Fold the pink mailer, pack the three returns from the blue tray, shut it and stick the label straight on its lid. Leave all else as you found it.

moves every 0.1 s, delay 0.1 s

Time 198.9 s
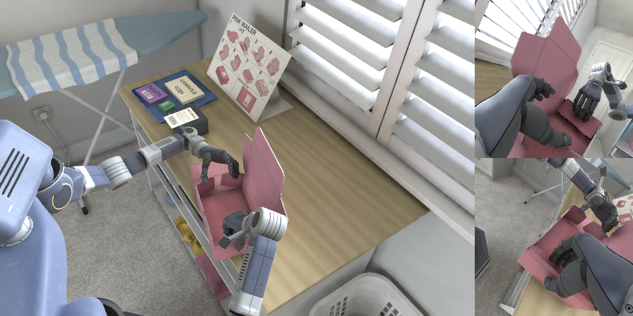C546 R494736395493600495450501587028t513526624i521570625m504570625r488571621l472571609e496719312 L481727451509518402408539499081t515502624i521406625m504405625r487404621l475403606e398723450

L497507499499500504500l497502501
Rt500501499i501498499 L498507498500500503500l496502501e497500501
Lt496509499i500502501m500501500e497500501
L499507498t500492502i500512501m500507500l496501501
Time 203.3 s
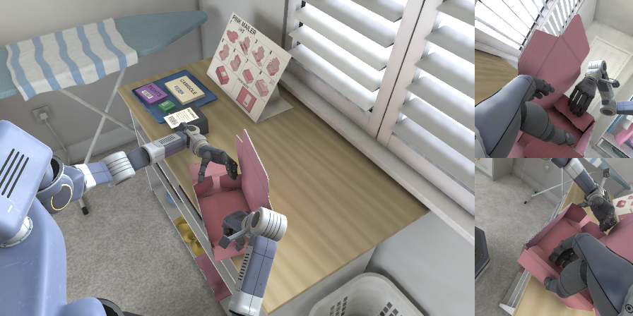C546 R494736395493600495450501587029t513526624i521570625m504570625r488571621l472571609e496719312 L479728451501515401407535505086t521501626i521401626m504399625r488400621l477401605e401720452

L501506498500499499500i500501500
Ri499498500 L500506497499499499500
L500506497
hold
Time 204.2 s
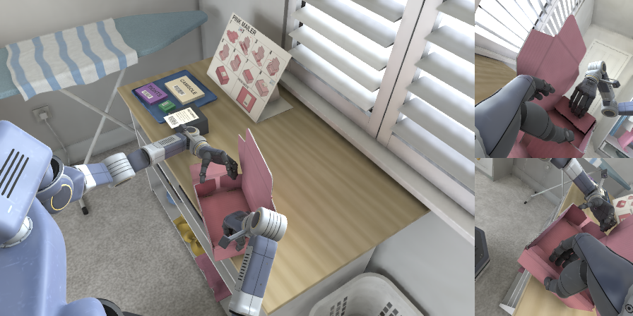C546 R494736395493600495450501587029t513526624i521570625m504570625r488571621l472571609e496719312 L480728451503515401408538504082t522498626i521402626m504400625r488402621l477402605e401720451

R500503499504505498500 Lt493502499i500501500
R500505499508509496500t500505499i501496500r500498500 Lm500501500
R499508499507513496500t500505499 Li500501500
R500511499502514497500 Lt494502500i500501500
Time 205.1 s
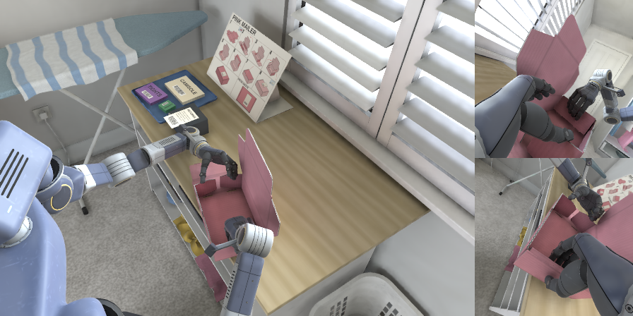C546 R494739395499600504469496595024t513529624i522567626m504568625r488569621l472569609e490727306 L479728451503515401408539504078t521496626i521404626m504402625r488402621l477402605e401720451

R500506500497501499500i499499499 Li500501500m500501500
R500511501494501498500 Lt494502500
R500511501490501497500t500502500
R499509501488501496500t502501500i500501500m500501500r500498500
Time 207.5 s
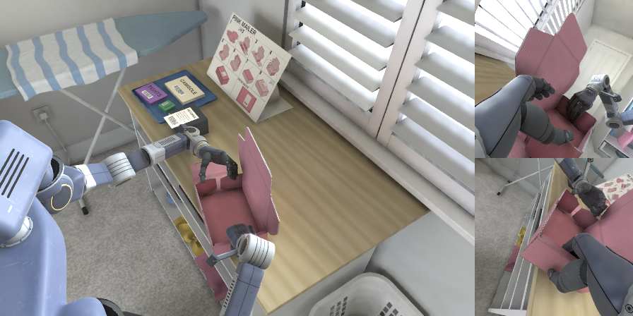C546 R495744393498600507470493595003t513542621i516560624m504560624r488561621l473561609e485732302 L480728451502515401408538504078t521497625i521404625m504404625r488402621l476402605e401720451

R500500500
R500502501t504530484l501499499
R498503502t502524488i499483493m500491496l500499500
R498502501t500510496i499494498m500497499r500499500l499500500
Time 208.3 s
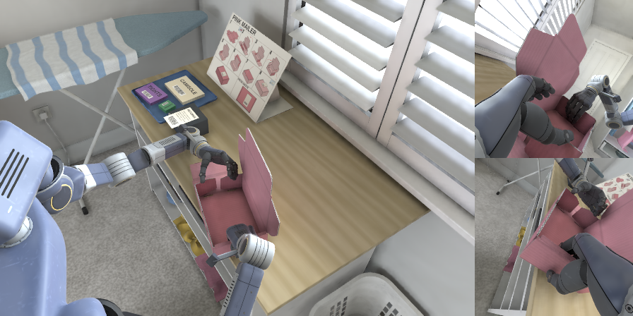C546 R495745394498600507471493595010t514538622i520563624m504563624r488563621l474563609e485732302 L480728451502515401408538504079t521497625i521404625m504404625r488402621l476402605e401720451

Rt500491502i500506501m500505501r500504500l500506500
Rt500488502i500506501m500505501l499504500
Rt501490502i501505501m500504501
Rt501496501i501502500m500503500l499501500
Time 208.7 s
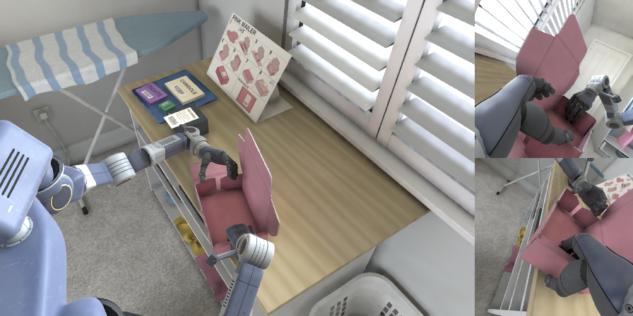C546 R495745394498600507470493595028t515527624i521570625m504570625r488568621l473569609e485732303 L480728451502515401408538504079t521497625i521404625m504404625r488402621l476402605e401720451

R500498500i500498500m500501500
R503481502498500500500i500496500m500498500e515485505
R506461503496501499500m500496500r500499500e528471512
R505455501495501498500i500497500m500497500
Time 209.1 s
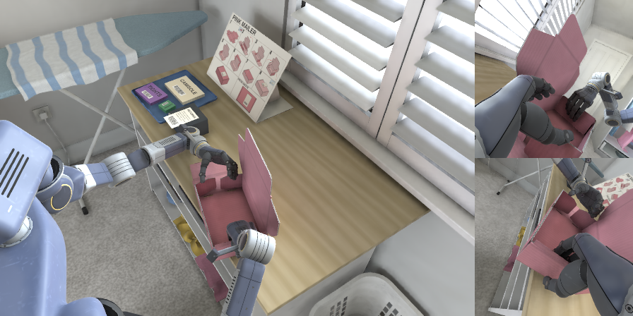C546 R496737395499600504471496596028t515526624i521569626m504569625r488568621l473570609e491726305 L480728451502515401408538504079t522497625i521404625m504404625r488402621l476402605e401720451

R502461497496501499500
R501478491m500498500
R501496487m500499500
R500507490
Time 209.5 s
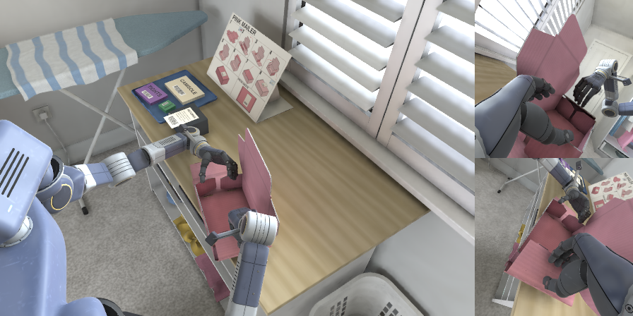C546 R497727391500600500472500596025t515526624i521567626m504567625r488568621l473570609e496720306 L480728451502515401408538504079t522497625i521404625m504404625r488402621l476402605e401720451

R500511496i500501500
R500513500
R500513500
R500513499m500501500
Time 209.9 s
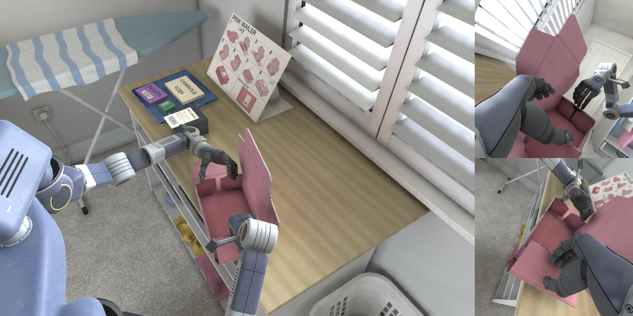C546 R497729391500600502472498596024t515526624i521564624m504565625r488568621l473570609e494722305 L479728451502515401408538503078t521497625i521404625m504404625r488402621l476402605e401720451

Ri500504501m500502501
R501513498i500505502m500503501
hold
R501511498t500497500i500509502m500507501r500503500l500503500
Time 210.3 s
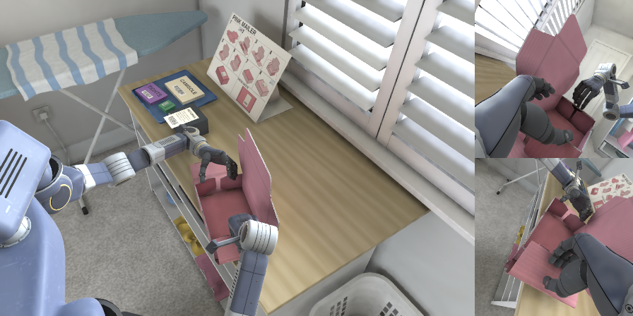C546 R497729391499600503472497596024t515526624i521564624m504565624r488568621l473570609e493723305 L479728451502515401408538504078t521497625i521404625m504404625r488402621l476401605e401720451

R501505497498499499500i500509503m500507502
R502497495500499500500t500496500i500512503m500509502r500504500l500504500
R502494495502500501500t500497500i500512502m500508501r500503500l500503500
R501495495504500501500m500503500
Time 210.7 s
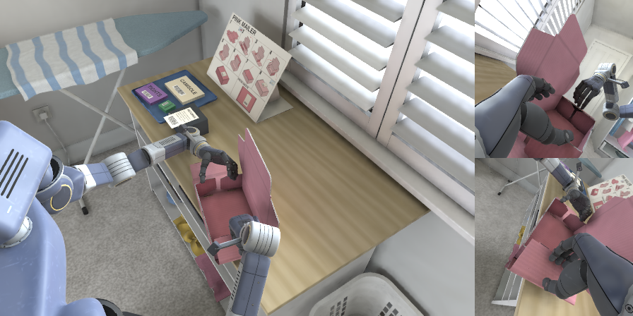C546 R498728389498600504471495596038t515522624i521576627m504575626r488572621l473574609e493723304 L480728451502515401408538504079t521498625i521404625m504404625r488402621l476402605e401720451

R500497495505500501500t500496500i500501499m500501499r500504500l500504500
R501499495506500501500i500498499
R501500495506500501500t500495500i500500499m500502500r500505500l500505500
R501500495505500502500
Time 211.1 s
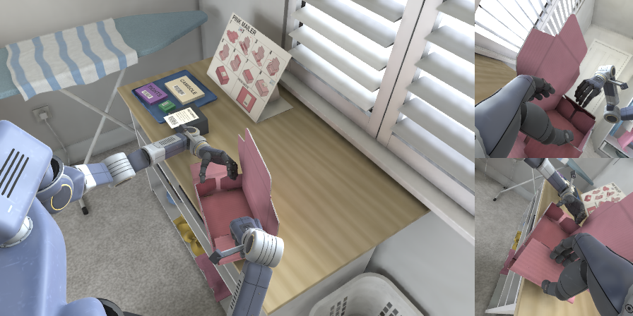C546 R498727387497599513472487595043t515518624i521577626m504576625r488576622l473578609e490727300 L480728451502515401408538504079t521498625i521404625m504404625r488402621l476402605e401720451

R501501495505500502500t500495500i500504500m500504500r500505500l500504500
R501502495506500502500t500497500i500502500r500502500
R501502496507500502500t500495500i500504500m500505500r500504500l500504500
R501503497508500502500m500503500
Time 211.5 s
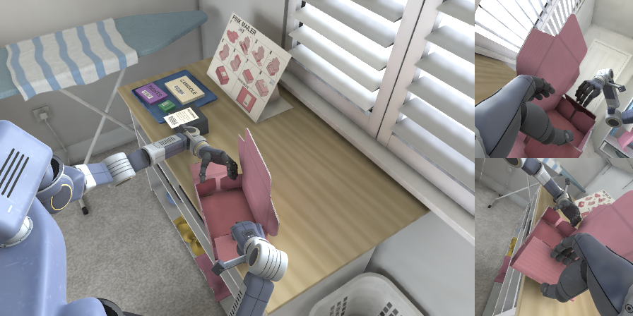C546 R499728386493597522472477593052t515514624i521580625m504581625r487581621l472583609e485731298 L480728451502515401408538504079t521497625i521404625m504404625r488402621l476402605e401720451

R501505497511500504500
R500506498515500505500
R500507499517500505500
R500506499517500505500t500503500i500498500m500498500r500498500l500498500e473516496
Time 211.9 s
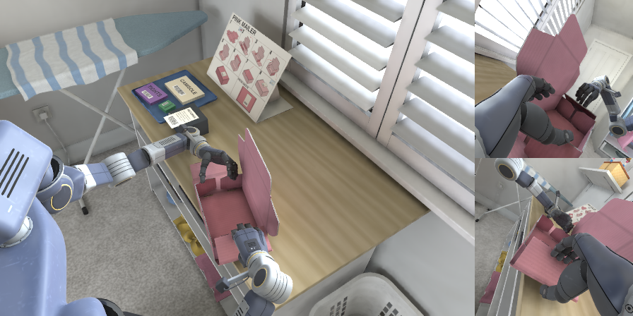C546 R499730386488590543474456586056t515511624i521582625m504582625r487583621l472585609e474739296 L480728451502515401408538504079t521497625i521404625m504404625r488402621l476402605e401720451

R499504501512500504500t501507500i500497500
R499501503506500502500t501514499i500493500m500496500r500495500l500496500
R498499504503500501500t502526495i500487498m500493499l500497500
R498498505502500501500t501520496i500490499r500495500l500495500
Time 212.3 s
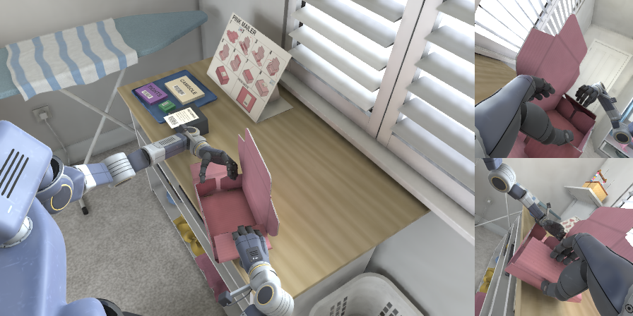C546 R498730387484583554476444579035t516526623i521574625m504577625r488578622l473581609e468742295 L480728451502515401408538504079t521498625i521404625m504404625r488402621l476402605e401720451

R498498505502500501500t501510498i500493499m500493499r500494500l500494500
R498499505502500501500t499487503i500502501m500498501r500497500l500497500
R497499506m500499501r500497500l500497500
R497499507499500499500t499489503i500501501m500498501r500497500l500497500
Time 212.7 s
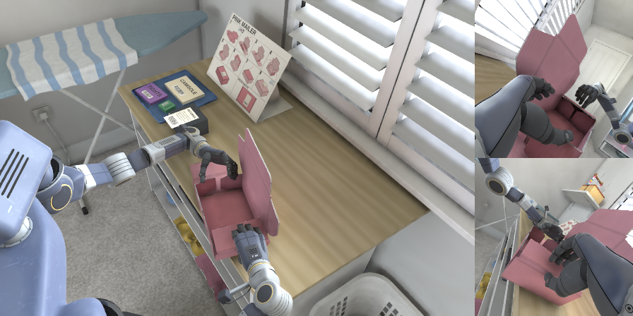C546 R497730390483581556477442578032t516525624i521571625m504572625r488574622l473576609e468742296 L480728451502515401408538503079t521498625i521404625m504404625r488402621l476402605e401720451

R498499507t500503500m500499500r500493500l500493500
R498500506499500499500t500510498i500496499m500499499
R498505506498500500500t500512498i500496499m500498499r500496500l500496500
R497510505497500500500t500509498i500496499r500498500l500498500
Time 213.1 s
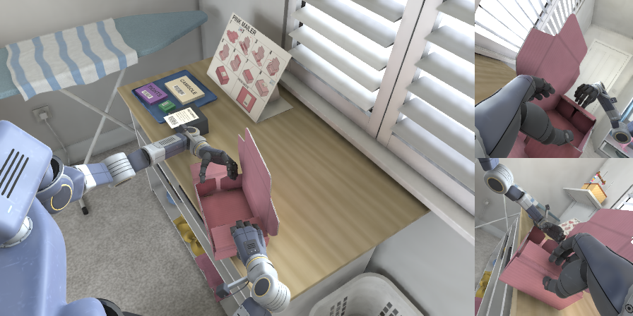C546 R497731393484583554476444579025t515529623i521567625m504570625r488567622l473569609e470742297 L480728451502515401408538504079t521498625i521404625m504404625r488402621l476402605e401720451

R497513505495500498500
R498513505493500497500t500492502i500502501m500499501r500503500l500503500
R498512505489500497500t500489502
R498510504486500496500t500489502i500502501r500503500
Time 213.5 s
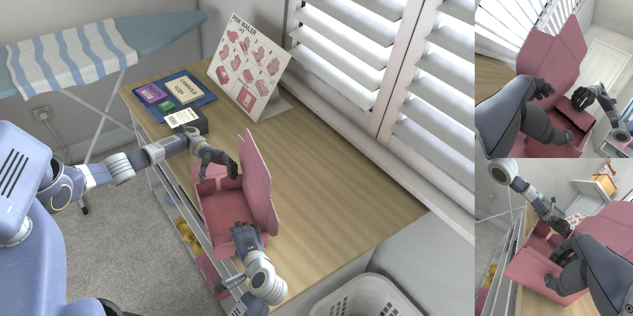C546 R496736395487589544475454585028t515526624i521569625m504569625r488569622l473571609e472740298 L480728451502515401408538504079t521497625i521404625m504404625r488402621l476402605e401720451

R499509504484500495500t500496501r500501500
R499509504483500494500t500501500
R499507504482500494500t500503500i500499500
R498506504482500494500
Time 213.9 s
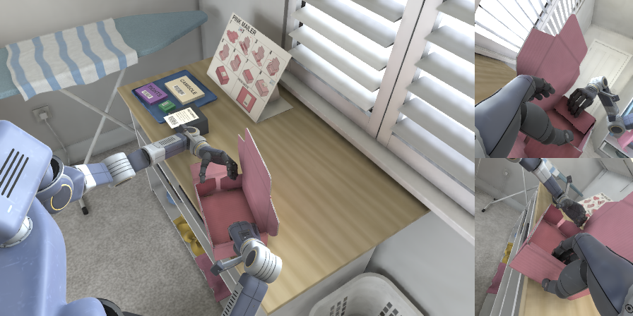C546 R496740396494598519472480594032t515523625i521570626m504570626r487570622l473571609e483734302 L480728451502515401408538504079t521498625i521404625m504404625r488402621l476402605e401720451

R498506504483500494500i500498500e523479514
R498507503483500495500m500498499e521479515
R499507502486500496500
R500506501490500496500t500502499i500497499r500497500l500497500
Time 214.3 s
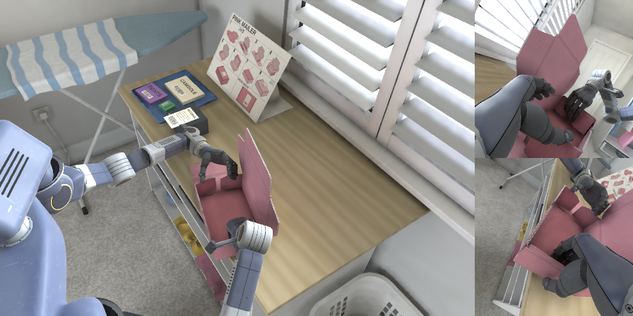C546 R496743396502600494471506596029t515524625i521569626m504568625r487570622l473571609e491725309 L480728451502515401408538504079t521497625i521404625m504404625r488402621l476402605e401720451

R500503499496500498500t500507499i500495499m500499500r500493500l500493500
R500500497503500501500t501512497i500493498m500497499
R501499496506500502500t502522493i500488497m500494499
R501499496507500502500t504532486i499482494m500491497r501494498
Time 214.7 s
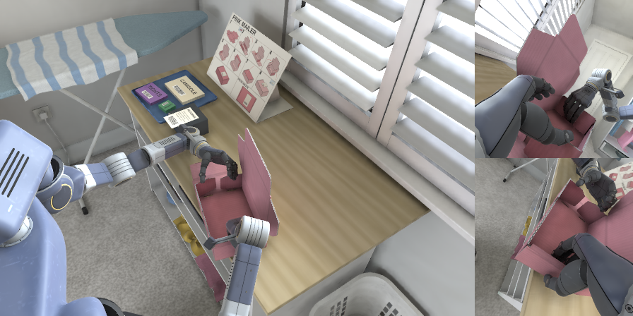C546 R496744395502600494471506596015t516534623i521563624m504565624r487564622l472565609e491726308 L480728451502515401408538503079t521498625i521404625m504404625r488402621l476402605e401720451

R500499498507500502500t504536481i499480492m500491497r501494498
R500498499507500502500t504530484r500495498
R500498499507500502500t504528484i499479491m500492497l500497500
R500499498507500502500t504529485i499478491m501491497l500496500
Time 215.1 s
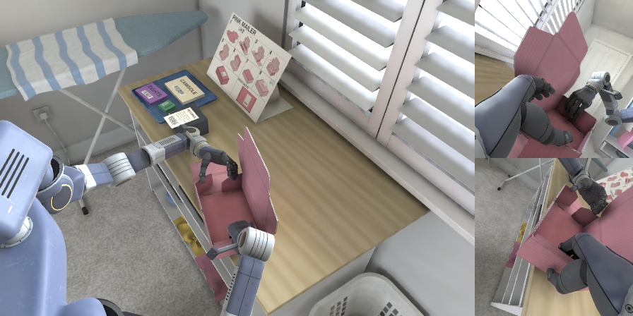C546 R496743395499600505471495596003t516541621i518559623m504560623r488560621l472564609e487730304 L480728451502515401408538504080t520499625i521404625m504404625r488402621l476401605e401720451

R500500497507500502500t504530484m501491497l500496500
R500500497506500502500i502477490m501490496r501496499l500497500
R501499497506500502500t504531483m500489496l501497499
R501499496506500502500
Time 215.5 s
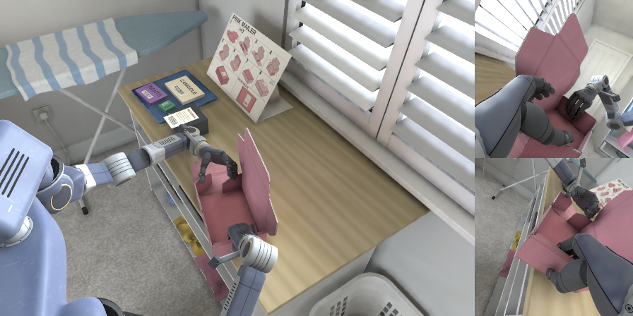C546 R496743394496599515471485594003t515542621i521559625m505560624r488561621l472561610e483734301 L480728451502515401408538504080t520499625i521404625m504404625r488402621l476401605e401720451

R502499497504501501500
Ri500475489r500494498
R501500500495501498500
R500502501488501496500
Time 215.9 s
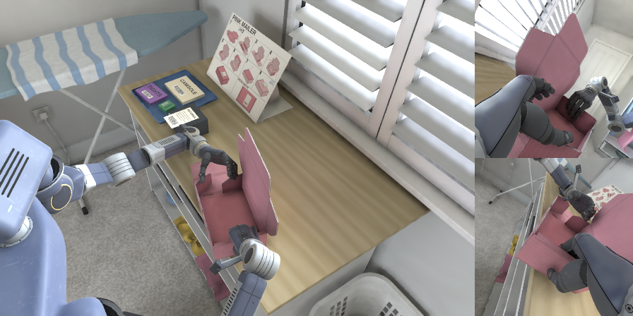C546 R496743394496599515471485594003t515542621i520559625m504560624r487560621l472562609e482734301 L480728451502515401408538504080t520499625i521404625m504404625r488402621l476401605e401720451

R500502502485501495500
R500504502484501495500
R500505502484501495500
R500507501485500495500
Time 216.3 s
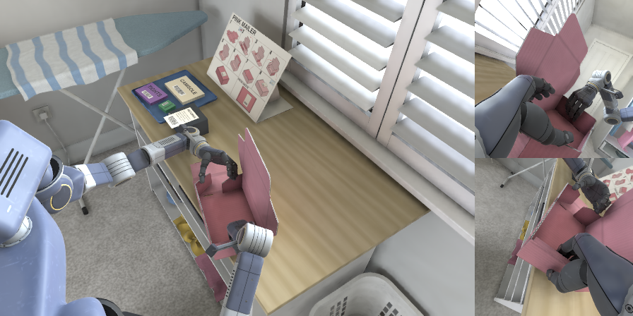C546 R496743395502600493471508595003t515540622i520558625m504559623r487559620l473559608e491726308 L480728451502515401408538504080t520499625i521404625m504404625r488402621l476401605e401720451

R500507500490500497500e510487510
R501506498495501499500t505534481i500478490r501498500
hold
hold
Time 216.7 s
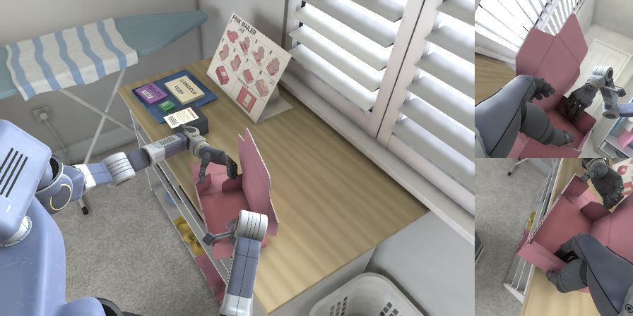C546 R496743395505599485471516594003t515540623i518558624m504558623r488558621l473559608e494722311 L479728451502515401408538504080t520499625i521404625m504404625r488402621l476401605e401720451

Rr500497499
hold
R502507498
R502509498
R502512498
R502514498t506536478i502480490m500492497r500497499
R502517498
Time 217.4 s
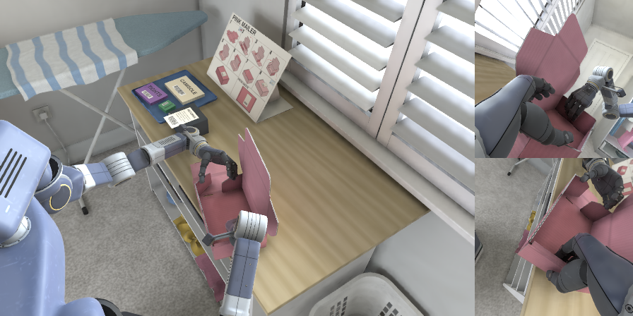C546 R496744395505599486471515595003t515539623i520557624m504557623r488557620l473559608e494722311 L479728451502515401408538504080t520499625i521404625m504404625r487402621l475401605e401720451

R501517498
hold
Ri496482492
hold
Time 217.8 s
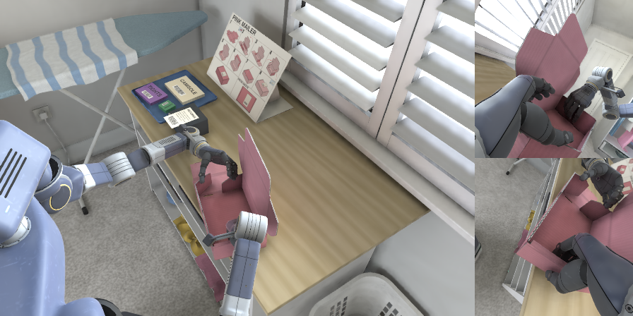C546 R496744395505599486472515595003t516539623i523556623m504557622r488557620l473559608e493723311 L479728451502515401408538504080t520499625i521404625m504404625r487402621l475401605e401720451

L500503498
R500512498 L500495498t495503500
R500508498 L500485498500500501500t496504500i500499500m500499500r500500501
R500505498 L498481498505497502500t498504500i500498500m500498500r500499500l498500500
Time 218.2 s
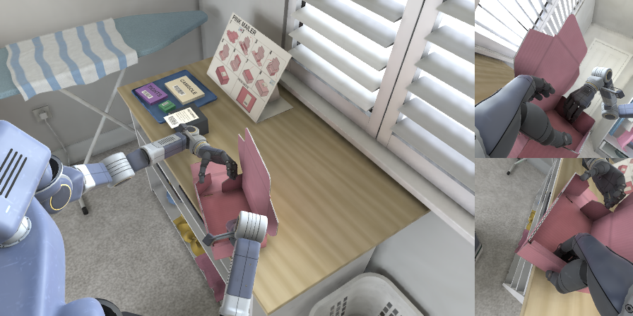C546 R496744395505599485472516595003t516539622i521556623m503557623r488557620l473559608e494722311 L479725451502515401407537504084t516502625i521404625m504404625r487403621l473402606e400721451

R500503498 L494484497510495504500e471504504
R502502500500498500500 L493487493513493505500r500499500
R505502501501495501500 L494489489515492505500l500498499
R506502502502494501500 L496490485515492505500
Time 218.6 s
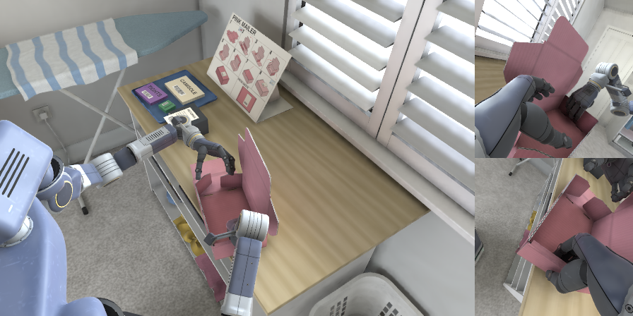C546 R497744395505599486468515593003t516539622i521557624m503557623r488557620l473559608e494722311 L477720448510534407405530501088t515505625i521402625m504402625r487401622l472403606e387723452

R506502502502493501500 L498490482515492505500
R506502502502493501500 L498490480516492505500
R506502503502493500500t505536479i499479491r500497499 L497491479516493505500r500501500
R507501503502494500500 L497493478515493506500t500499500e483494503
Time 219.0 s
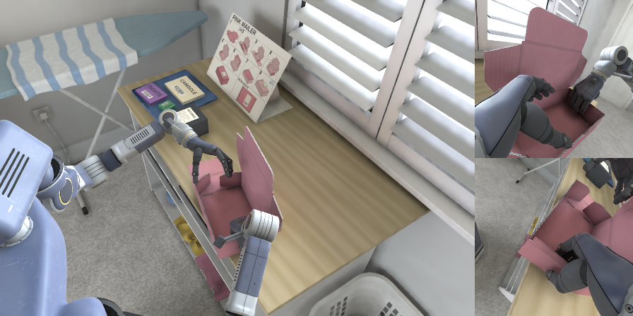C546 R500744397505599490458511590003t516539622i519558624m503557623r488556620l473559608e495721312 L477717441517557419403523496088t515505625i521402625m504402625r487401622l473403606e377724452

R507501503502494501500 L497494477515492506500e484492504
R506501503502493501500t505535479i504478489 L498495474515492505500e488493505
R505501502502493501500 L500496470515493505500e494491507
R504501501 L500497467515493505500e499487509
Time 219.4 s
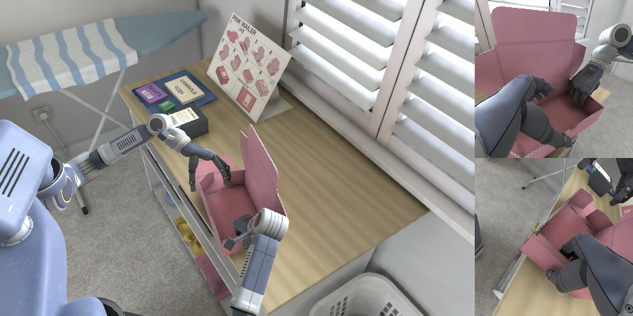C546 R502744399503600494449507586002t517540622i518559624m503557623r487555620l473559608e496719314 L476716430520575437402516488087t515504625i521402625m504402625r487402622l473403606e372720454

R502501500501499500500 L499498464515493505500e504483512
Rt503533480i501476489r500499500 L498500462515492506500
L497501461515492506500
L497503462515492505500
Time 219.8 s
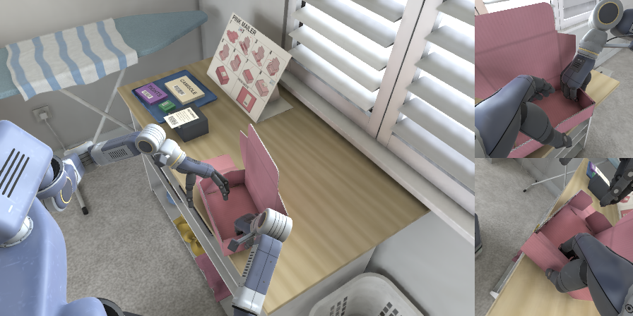C546 R503744399503600495448506585002t519540622i522559625m503557623r487555620l473559608e496720314 L475716415519589459403511480087t515504625i521402625m504402625r487402622l473403606e377712460

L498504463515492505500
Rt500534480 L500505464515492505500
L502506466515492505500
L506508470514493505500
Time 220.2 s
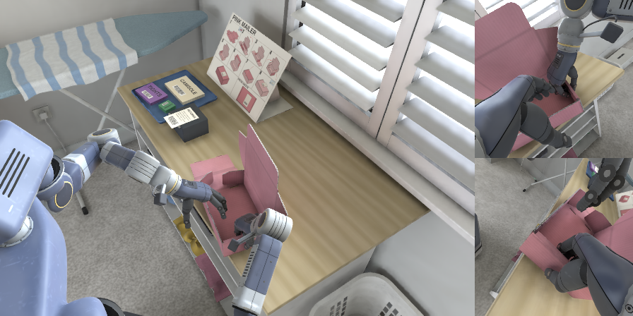C546 R503744399503600495449506586002t519540622i523559625m504557623r487555620l473559608e496720314 L474719400515597484405510471087t515504625i521402625m504402625r487402622l473403606e401701462

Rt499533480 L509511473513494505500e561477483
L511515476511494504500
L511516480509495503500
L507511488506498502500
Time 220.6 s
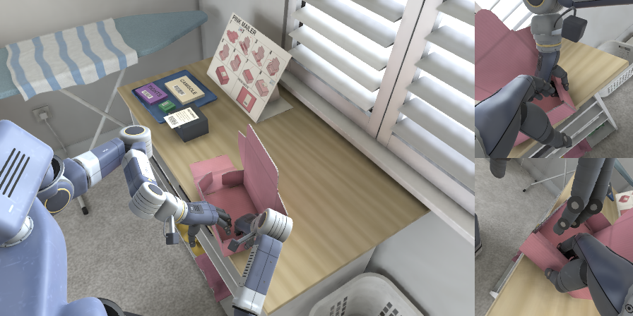C546 R503744399503600495449506586002t519540622i523559625m504557623r487555620l473559608e495719313 L479726390510599502407510464087t515504625i521402625m504402625r487402622l473403606e424694452

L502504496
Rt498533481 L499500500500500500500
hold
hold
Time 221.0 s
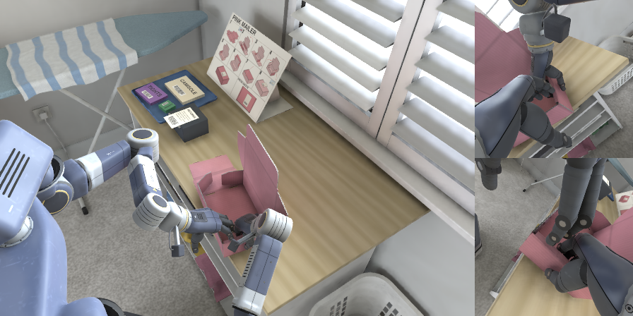C546 R503744399503600495449506586002t519540622i523559625m503557623r487555620l473559608e495719313 L480727389510599504407510464087t515504625i521402625m504402625r487402622l473403606e426694451

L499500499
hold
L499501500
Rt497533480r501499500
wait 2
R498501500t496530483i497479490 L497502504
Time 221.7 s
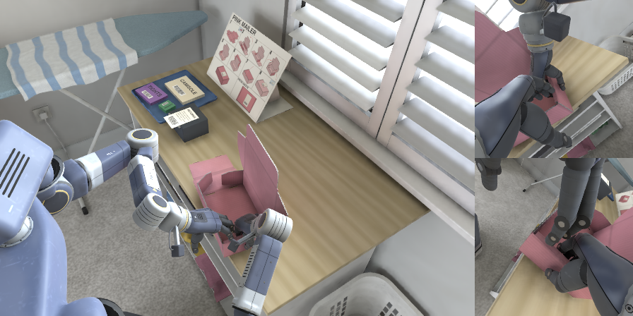C546 R503744399503600495449506586002t518540622i523559625m503557623r488555620l473559608e495719313 L480727389510599504407510464087t515504625i521402625m504402625r487402622l473403606e426695451

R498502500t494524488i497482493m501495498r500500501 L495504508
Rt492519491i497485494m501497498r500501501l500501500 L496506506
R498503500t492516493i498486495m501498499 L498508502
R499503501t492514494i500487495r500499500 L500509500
